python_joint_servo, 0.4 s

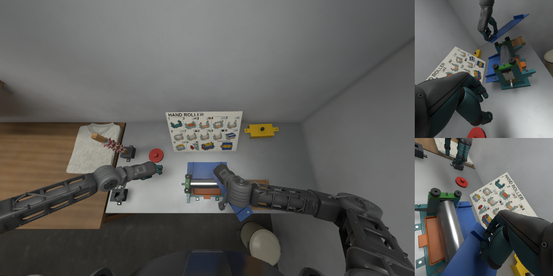R joints 25 45 -79 133 6 -77 46, 286 -74 1012, -2 -19 -98, 81 58 -13, 0, tips 18 38 107, 19 51 107, 7 45 63, -10 43 55. L joints 58 85 -108 125 72 -17 -25, 300 268 996, 0 -1 -100, -47 88 -1, 31, tips 16 -24 124, 24 -70 125, 6 -70 125, -10 -40 66. Torso joints 584. Base. Head 0 69. Camera 216 0 1722, 36 0 -93, 0 -100 0
right.servo_j([0.438, 0.782, -1.384, 2.321, 0.100, -1.348, 0.803])
right.gripper.move(0.000)
right.move_thumb(0.018, 0.038, 0.107)
right.move_index(0.019, 0.051, 0.107)
right.move_middle(0.007, 0.045, 0.063)
right.move_ring(-0.010, 0.043, 0.055)
left.servo_j([1.005, 1.483, -1.888, 2.180, 1.249, -0.289, -0.432])
left.gripper.move(0.031)
left.move_thumb(0.016, -0.024, 0.124)
left.move_index(0.024, -0.070, 0.125)
left.move_middle(0.006, -0.070, 0.125)
left.move_ring(-0.010, -0.040, 0.066)
torso.move(0.584)
base.move(0.000, 0.000, 0.000)
head.move(0.001, 1.201)

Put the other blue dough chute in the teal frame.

right.servo_j([0.518, 0.596, -1.551, 2.289, 0.195, -1.283, 0.447])
right.move_thumb(0.022, 0.061, 0.089)
right.move_index(0.024, 0.031, 0.090)
right.move_ring(-0.010, 0.043, 0.056)
left.servo_j([1.005, 1.483, -1.888, 2.180, 1.251, -0.288, -0.434])
left.move_thumb(0.015, -0.024, 0.124)
left.move_index(0.024, -0.071, 0.126)
left.move_middle(0.006, -0.070, 0.126)
left.move_ring(-0.010, -0.041, 0.065)
